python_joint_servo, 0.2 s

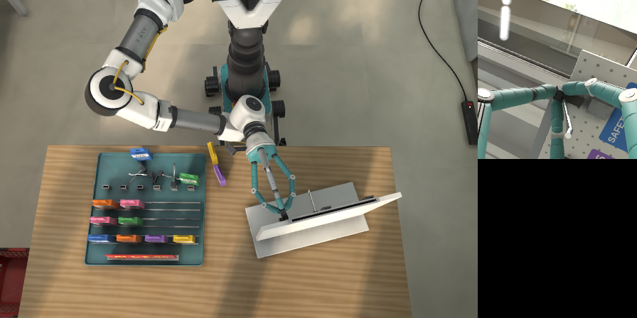R joints 101 33 -123 117 -30 -86 -48, 704 -8 314, 96 16 25, 21 22 -95, 9, tips 0 -8 198, 11 7 199, -10 6 199. Torso joints 268. Base. Camera 833 -122 1139, -30 3 -95, 10 99 0
arm.servo_j([1.770, 0.571, -2.155, 2.050, -0.526, -1.503, -0.846])
arm.gripper.move(0.009)
arm.move_thumb(0.000, -0.008, 0.198)
arm.move_index(0.011, 0.007, 0.199)
arm.move_middle(-0.010, 0.006, 0.199)
torso.move(0.268)
base.move(0.000, 0.000, 0.000)

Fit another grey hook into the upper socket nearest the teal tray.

arm.servo_j([1.769, 0.573, -2.151, 2.056, -0.502, -1.492, -0.853])
arm.gripper.move(0.006)
arm.move_thumb(0.000, -0.006, 0.197)
arm.move_index(-0.011, 0.002, 0.191)
arm.move_middle(0.011, 0.002, 0.191)
